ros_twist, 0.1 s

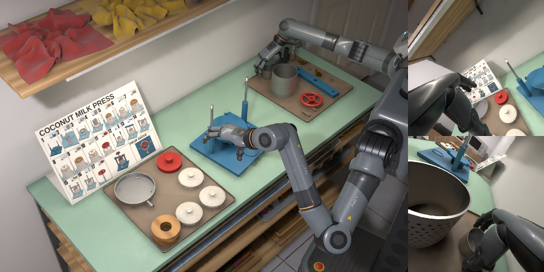R 702 -330 822, 0 0 -100, 50 87 0, 69, tips 17 4 124, 27 89 125, 6 90 125, -13 40 67. L 489 398 1068, 35 0 -94, -94 1 -35, 96, tips 17 13 122, 29 -106 123, 6 -107 125, -18 -107 121. Base. Camera -81 1382 2236, 39 -59 -70, -83 -55 0

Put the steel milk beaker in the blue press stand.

right_twist: {linear: {x: 0.000, y: 0.000, z: 0.000}, angular: {x: 0.00, y: 0.00, z: 0.00}}
right_gripper: {position: 0.068}
right_thumb: {thumb_x: -0.001, thumb_y: 0.026, thumb_z: 0.000}
right_index: {index_x: -0.001, index_y: -0.026, index_z: 0.000}
right_middle: {middle_x: 0.000, middle_y: -0.026, middle_z: 0.000}
right_ring: {ring_x: 0.000, ring_y: 0.000, ring_z: 0.000}
left_twist: {linear: {x: 0.000, y: 0.000, z: 0.000}, angular: {x: 0.00, y: 0.00, z: 0.00}}
left_gripper: {position: 0.096}
left_thumb: {thumb_x: 0.000, thumb_y: 0.000, thumb_z: 0.000}
left_index: {index_x: 0.000, index_y: 0.000, index_z: 0.000}
left_middle: {middle_x: 0.000, middle_y: 0.000, middle_z: 0.000}
left_ring: {ring_x: 0.000, ring_y: 0.000, ring_z: 0.000}
cmd_vel: {linear: {x: 0.000, y: 0.000}, angular: {z: 0.00}}
